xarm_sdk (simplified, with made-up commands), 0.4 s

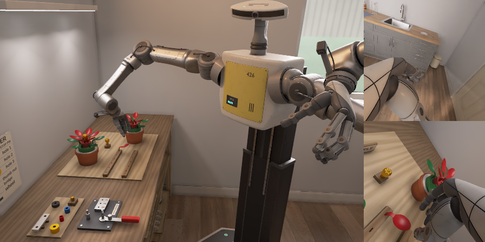R 371 -615 141, -21 24 -95, -60 -80 -7, 22, tips 14 25 135, 24 78 136, 6 48 125, -11 70 131. L 457 451 547, 68 -37 -63, -37 -92 13, 104, tips 9 10 133, 25 -112 135, 6 -113 135, -11 -113 131. Base. Camera 986 729 785, -56 -74 -37, -80 60 2
right.set_servo_cartesian([370.8, -615.1, 140.7, -175.9, 18.1, -35.6])
right.set_gripper_position(179)
right.move_thumb(14.3, 24.8, 134.6)
right.move_index(24.4, 77.8, 135.8)
right.move_middle(5.8, 48.0, 125.3)
right.move_ring(-11.2, 70.4, 131.2)
left.set_servo_cartesian([457.1, 450.7, 547.4, 168.3, -49.7, -13.2])
left.set_gripper_position(850)
left.move_thumb(8.8, 9.9, 133.1)
left.move_index(24.9, -112.5, 134.8)
left.move_middle(6.5, -112.5, 135.3)
left.move_ring(-11.4, -113.3, 131.3)
base.move(0.0, 0.0, 0.0)

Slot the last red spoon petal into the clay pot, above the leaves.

right.set_servo_cartesian([373.9, -613.1, 89.8, -175.5, 17.1, -31.0])
right.set_gripper_position(183)
right.move_thumb(14.1, 24.4, 134.5)
right.move_index(24.4, 77.7, 135.8)
right.move_ring(-10.9, 71.0, 131.5)
left.set_servo_cartesian([456.7, 450.5, 547.5, 168.3, -49.8, -13.2])
base.move(0.0, 0.1, 0.0)
